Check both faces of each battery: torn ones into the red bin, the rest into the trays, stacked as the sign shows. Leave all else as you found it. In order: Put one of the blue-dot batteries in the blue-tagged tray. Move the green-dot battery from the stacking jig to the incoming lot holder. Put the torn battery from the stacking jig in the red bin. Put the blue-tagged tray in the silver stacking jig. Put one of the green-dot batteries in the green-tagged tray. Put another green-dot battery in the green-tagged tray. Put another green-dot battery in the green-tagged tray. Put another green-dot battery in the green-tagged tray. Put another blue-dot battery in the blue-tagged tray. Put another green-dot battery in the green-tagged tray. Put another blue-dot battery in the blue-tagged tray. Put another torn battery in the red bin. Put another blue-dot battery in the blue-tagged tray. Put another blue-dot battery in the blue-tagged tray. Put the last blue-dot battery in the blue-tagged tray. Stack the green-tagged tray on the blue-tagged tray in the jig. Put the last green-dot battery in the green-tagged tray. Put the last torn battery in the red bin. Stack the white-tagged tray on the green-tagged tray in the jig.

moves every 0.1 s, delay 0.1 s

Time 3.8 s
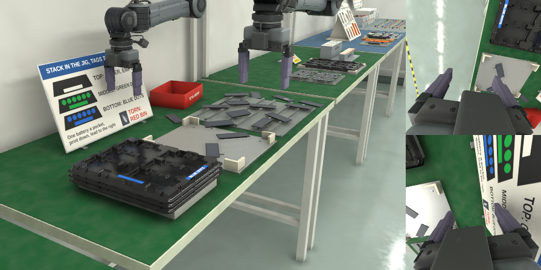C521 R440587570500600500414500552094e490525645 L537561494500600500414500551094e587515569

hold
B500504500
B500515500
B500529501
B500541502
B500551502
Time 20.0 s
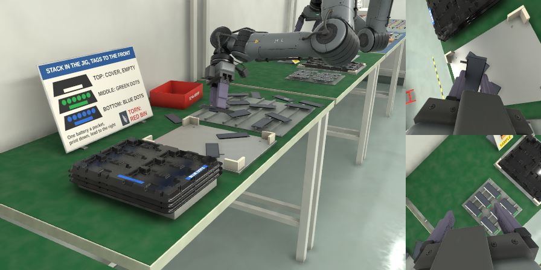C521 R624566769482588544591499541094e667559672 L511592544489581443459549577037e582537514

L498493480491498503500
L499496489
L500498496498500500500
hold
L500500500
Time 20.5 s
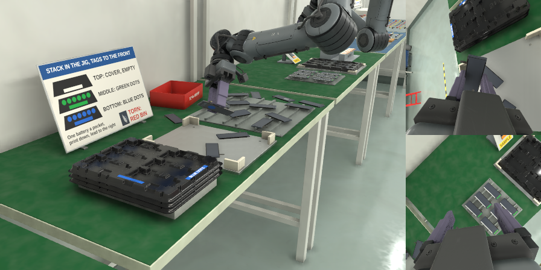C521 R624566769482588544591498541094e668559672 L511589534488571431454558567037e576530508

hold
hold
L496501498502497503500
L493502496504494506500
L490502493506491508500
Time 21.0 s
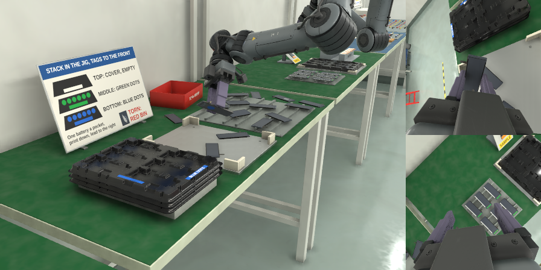C521 R624565769482588544591498541094e668559672 L509589533488573432448554567037e577530508

L487503492507489509500
L485503492508487510500
L485503492508486510500
L486503491508487510500
L486504491508487510500
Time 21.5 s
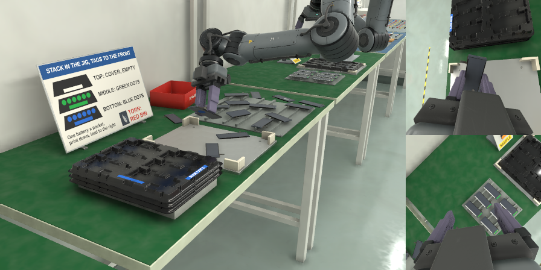C521 R624565769482588544591499541094e667559672 L501591529490580441425532558037e582537513

L486504491508486509500
L485503492507486508500
L485503492507485508500
L485503491507485508500
L486503491507485508500
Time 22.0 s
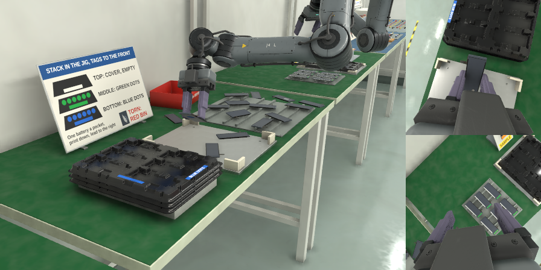C521 R624565769482588544591498541094e668559672 L493593524492587451408512537037e582544523

L486502491507485508500
L485502492507485507500
L485503492507485506500
L485503491507484506500
L486503491507484506500
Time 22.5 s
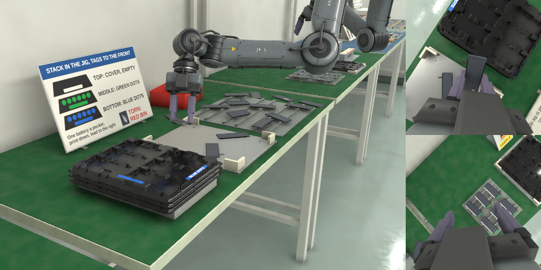C521 R624565769482588544591498541094e668559672 L485595519493592462400496508037e576549534

L486502492507484505500
L486503492507484505500
L485502491507484505500
L486502491507484504500
L486502491507483503500
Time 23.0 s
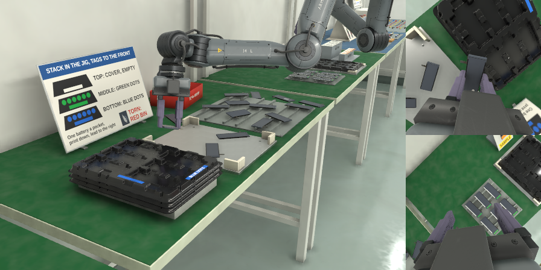C521 R624565769482588544591498541094e668559672 L477596514495596474404488476037e566550543

L485502492506483503500
L485502492506483503500
L486503491506483503500
L486503491506483502500
L485502492507483502500
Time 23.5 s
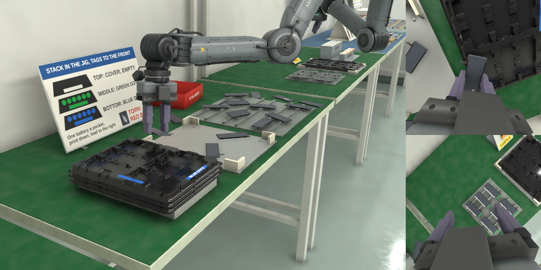C521 R624565769482588544591498541094e667559672 L469598510498599485418489444037e552545548

L485501492506483502500
L486502491506483501500
L486502491506483500500
L486502492506484500500
L488501493504487500500
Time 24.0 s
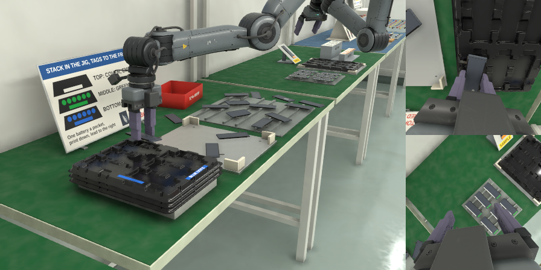C521 R623566769482588544591499541094e667559672 L461599505499600497441497419037e536534549

L492501495503491500500
L497500498502495500500
L499500500
hold
hold
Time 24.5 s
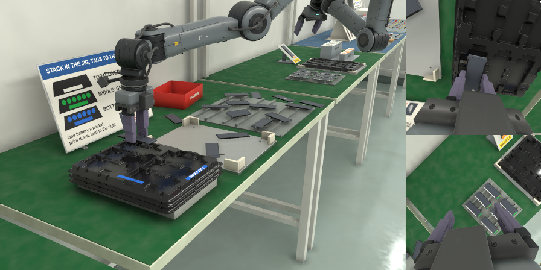C521 R624565769482588544591498541094e668559672 L459600504500600500448500414037e532529548

hold
L500504499
L500509499
L499510499
L499509500
L500507500
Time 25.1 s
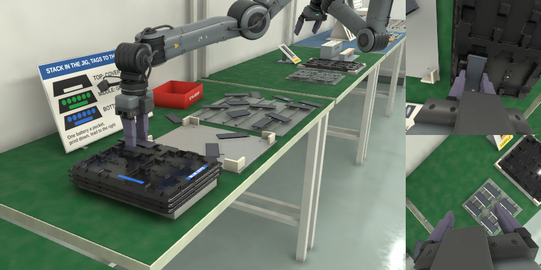C521 R624566769482588544591498541094e668559672 L458603503500600500448500414037e531528548

L501506500
L500504500
L499502500500500500510
L500500500500500500507
hold
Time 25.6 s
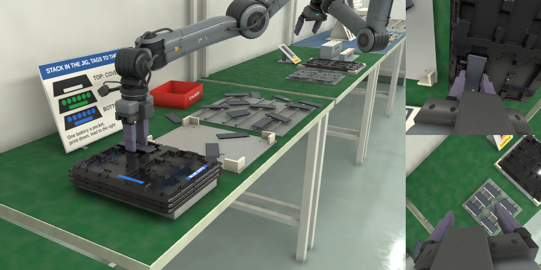C521 R624565769482588544591498541094e668559672 L458606504500600500448500414037e531527547

hold
L500501500
hold
hold
hold
